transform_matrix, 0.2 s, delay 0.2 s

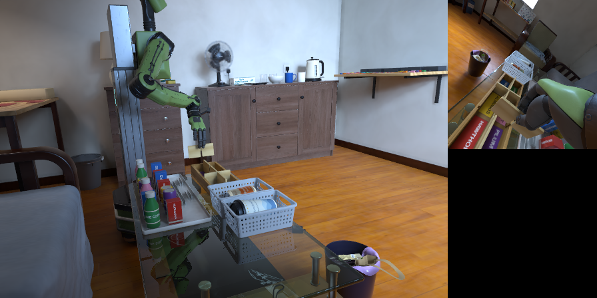R 162 -424 585, -5 -6 -100, -12 -99 6, 1, tips 15 39 124, 24 56 125, 6 55 126, -10 43 56. Base. Camera -256 -1746 903, 36 90 -24, 92 -38 -4
matrix: 0.992 -0.118 -0.050 0.162 -0.121 -0.991 -0.057 -0.424 -0.043 0.062 -0.997 0.585; gripper: 0.001; thumb: 0.015 0.039 0.124; index: 0.024 0.056 0.125; middle: 0.006 0.055 0.126; ring: -0.010 0.043 0.056
base: 0.000 0.000 0.000

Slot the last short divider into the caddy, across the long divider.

matrix: 0.992 -0.118 -0.049 0.161 -0.121 -0.991 -0.056 -0.424 -0.042 0.062 -0.997 0.585; gripper: 0.000; thumb: 0.016 0.051 0.120; index: 0.023 0.049 0.123; middle: 0.006 0.047 0.122; ring: -0.010 0.042 0.056
base: 0.000 0.000 0.062
